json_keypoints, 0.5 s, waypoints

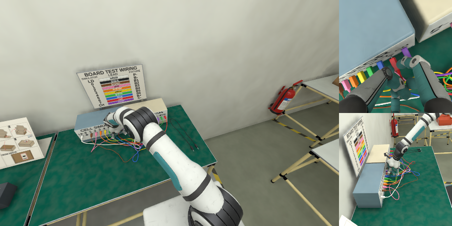R 778 316 939, 48 4 -87, -87 -8 -48, 39, tips 0 28 100, 11 2 142, 16 22 109, -16 22 108, -12 1 143. Base. Camera 21 162 1731, 69 -24 -68, -32 -95 0
{"arm": {"points": [720.5, 311.3, 1043.7, 804.2, 317.9, 953.0, 752.7, 313.2, 924.4], "thumb": [0.0, 28.0, 99.9], "index": [11.0, 1.5, 142.4], "middle": [16.1, 22.2, 108.6], "ring": [-16.0, 22.1, 108.2], "little": [-11.7, 0.6, 142.7]}, "base": [0.0, 0.0, 0.000]}

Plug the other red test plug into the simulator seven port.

{"arm": {"points": [721.5, 310.9, 1043.0, 805.6, 317.6, 952.5, 753.9, 312.9, 923.7], "thumb": [0.0, 28.5, 99.8], "index": [0.0, -0.1, 136.6], "middle": [15.7, 22.2, 109.0], "ring": [-15.6, 22.2, 107.8], "little": [0.9, -1.3, 135.9]}, "base": [0.1, 0.2, 0.000]}
